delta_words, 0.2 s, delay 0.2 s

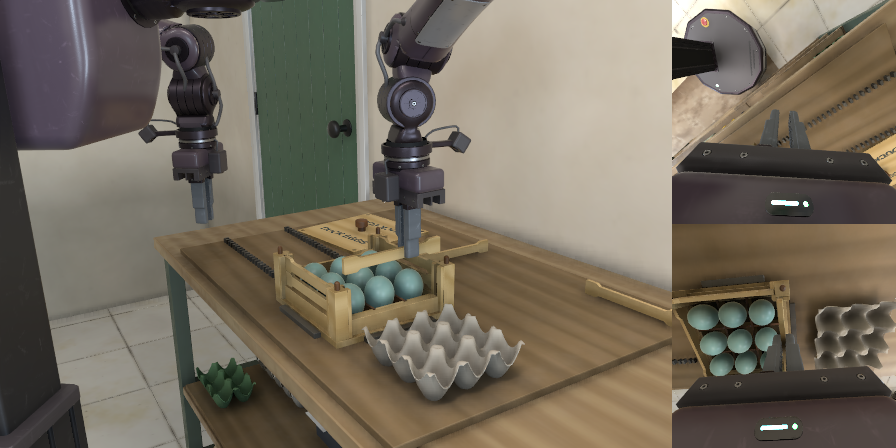R 95 284 852, 2 100 1, 49 0 -87, 5. L -241 279 1056, 0 100 0, 22 0 97, 13. Base. Camera 416, -1 28 96, 100 3 0

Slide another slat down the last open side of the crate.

R down 24 near 1 tipaway 0 close 5 L right 0 B500500500
